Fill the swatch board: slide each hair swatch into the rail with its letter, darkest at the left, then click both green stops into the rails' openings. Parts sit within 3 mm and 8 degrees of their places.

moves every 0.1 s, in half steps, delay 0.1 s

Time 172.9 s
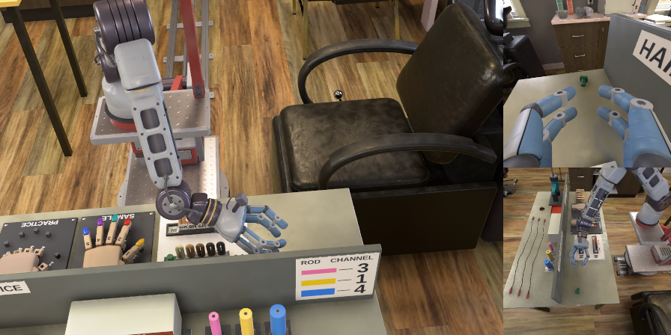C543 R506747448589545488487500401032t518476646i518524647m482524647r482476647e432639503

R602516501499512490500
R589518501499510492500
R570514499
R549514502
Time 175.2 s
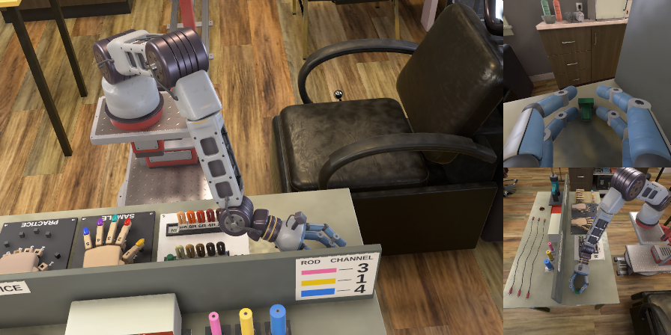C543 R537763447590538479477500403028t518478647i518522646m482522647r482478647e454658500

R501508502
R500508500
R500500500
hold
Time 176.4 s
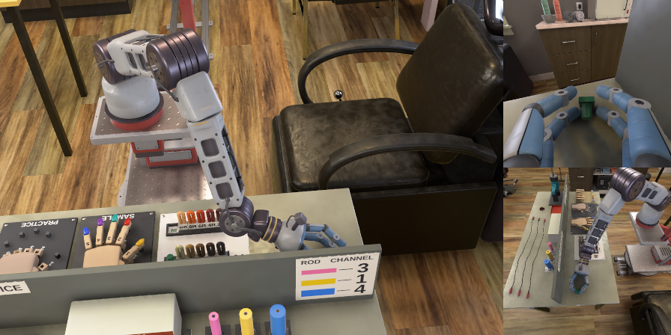C543 R537764447590538479477500403028t518478647i518522646m482522647r482482646e454659500

Rr500511496
Rr500511497
Rr500511496
hold
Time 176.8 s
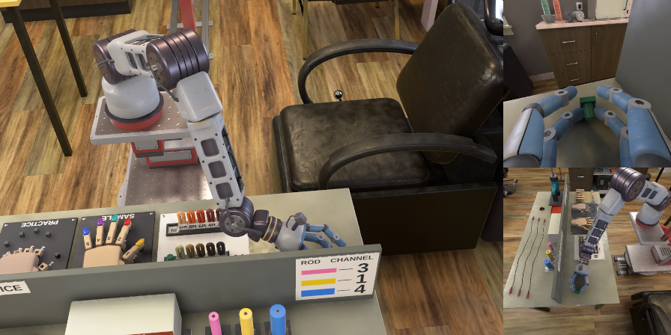C543 R537764447590538479477500403028t518478647i518522646m482517647r482490644e454659500

Rm500493497r500508496
Rm500492497
Rr500507497
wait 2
R498480501
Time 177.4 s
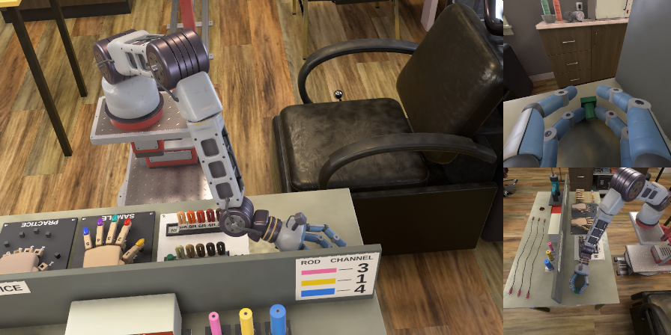C543 R537764447590538479477500403028t518478647i518522646m482518646r482491644e454659500

R495462504498500501500
R493454509493502509500
R490464514488504521500
R491472518485504529500
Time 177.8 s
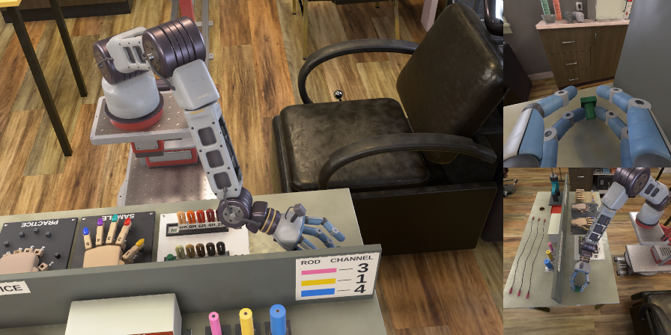C543 R535758448588540477476496403028t518478647i518522646m482518646r482491644e453653503

R491482516484504533500
R493490515483504536500
R493490515483502538500
R493494517483502538500
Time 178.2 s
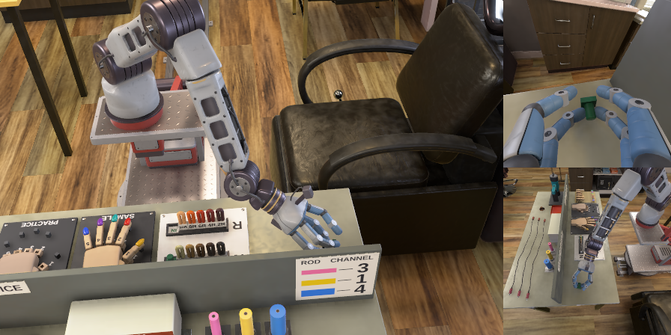C543 R533755451577556469476480405028t518478647i518522646m482518646r482491644e453642512

R493494515485500537500
R491496518486500539500
R490496514488498540500
R491498516491498541500
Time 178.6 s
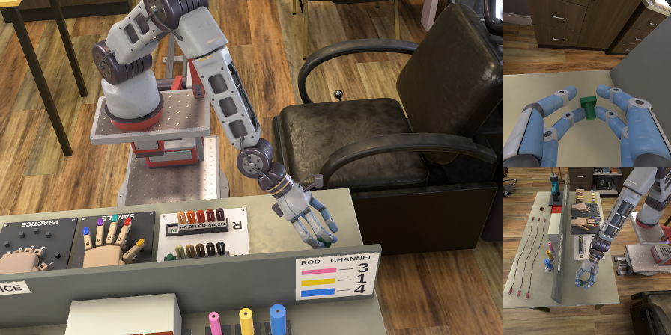C543 R531754454560571462483465408028t518478647i518522646m482518646r482491644e455636520

R490500514493498541500
R489500517495498540500
R488502515497496541500
R489502517501494540500
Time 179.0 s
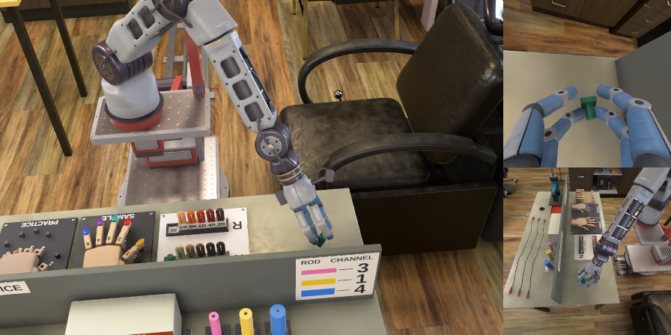C543 R528754457539583459496457410028t518478647i518522646m482518646r482491644e457633526

R489504517506494540500
R486504515507494540500
R486506513509494539500
R486508513513494538500
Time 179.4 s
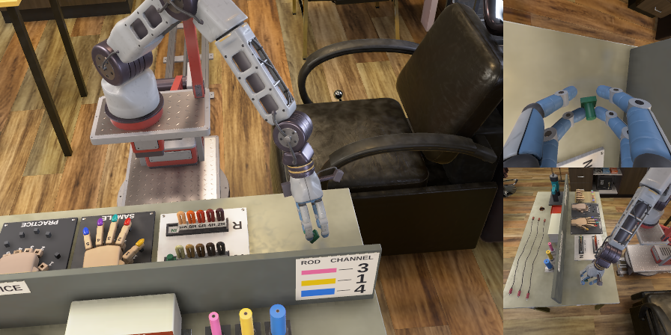C543 R525755461516592464511462408028t518478647i518522646m482518646r482491644e461634529

R486510513517494536500
R484516514520496533500
R484524514521496529500
R489528510513498519500
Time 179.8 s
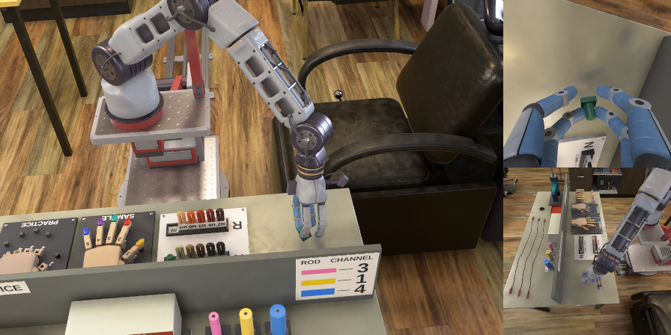C543 R521758464494597476523477405028t518478647i518522646m482518646r482491644e466639527

R495528504505500509500
R498520501
hold
hold
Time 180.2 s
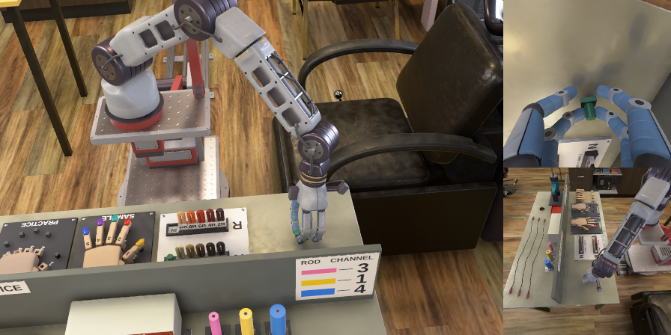C543 R520763465488597480524483404028t518478647i518522646m482518646r482491644e469645525

hold
R500502500
R500506500
R500508500
R500510500
R500510500
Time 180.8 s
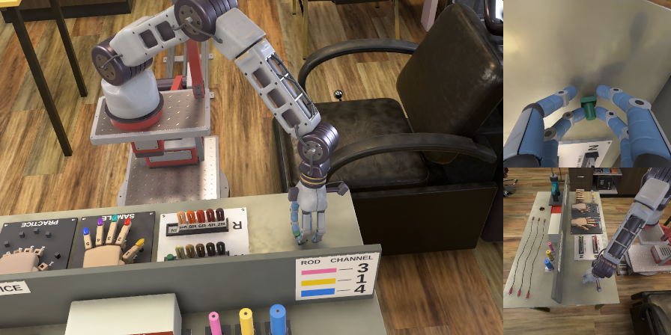C543 R520764465488597480524483405028t518478647i518522646m482518646r482491644e469645525

R500510500
R500508500
R500510500
R500500500
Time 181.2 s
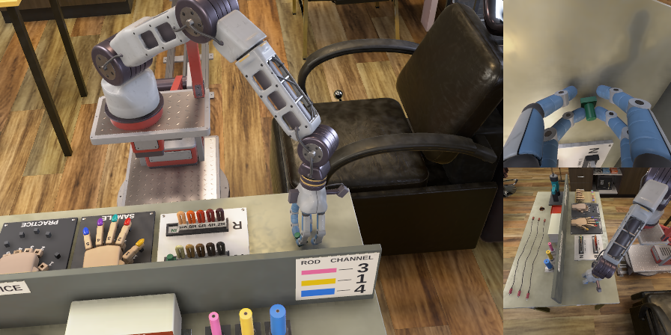C543 R520765465488597479524483405028t518478647i518522646m482518646r482491644e470646525

hold
hold
R500500500
hold
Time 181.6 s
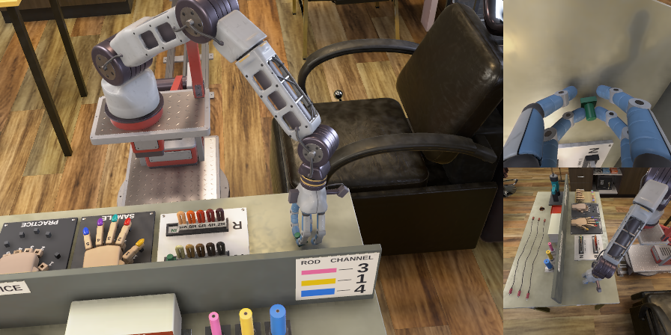C543 R520765465488597479524483405028t518478647i518522646m482518646r482491644e470646525

hold
Rm500495499r500504499
Rm500499500r500501500
Rt500499500i500501500m500501500r500499500
hold
Rt500498500i500502500m500501500r500499500
Rt500498500i500502500m500501500r500499500
Rt500498500i500502500m500502500r500497500
Rt500499500i500501500r500498500
Rm500503500r500495501
